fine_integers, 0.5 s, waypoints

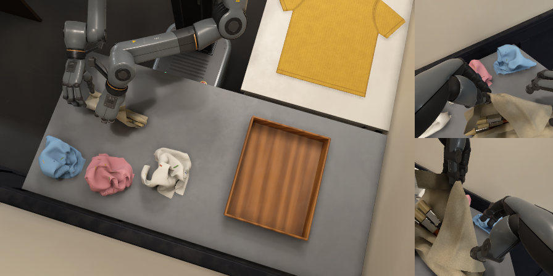R 559 -184 105, 45 24 -86, 88 1 47, 57, tips 17 10 123, 27 84 124, 6 84 124, -16 84 121. L 603 -75 165, 1 -31 -95, -100 -1 -1, 0, tips 16 -40 125, 24 -54 126, 6 -52 127, -13 -47 121. Base. Camera 783 347 1165, -19 -6 -98, -30 95 0
55924,-18437,10461,19625,21004,7503,5725,1709,992,12345,2692,8363,12439,560,8371,12443,-1590,8393,12116,60331,-7490,16464,20702,-20434,3350,0,1648,-4042,12483,2410,-5428,12581,560,-5193,12663,-1259,-4727,12072,0,0,0

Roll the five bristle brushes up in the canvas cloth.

55916,-18493,10492,19658,21033,7441,5764,1697,966,12344,2727,8380,12440,560,8371,12446,-1628,8409,12118,60340,-7479,16684,20698,-20429,3357,0,1885,-6102,11718,2299,-4165,12074,560,-4324,12216,-1264,-4805,12089,18,0,5
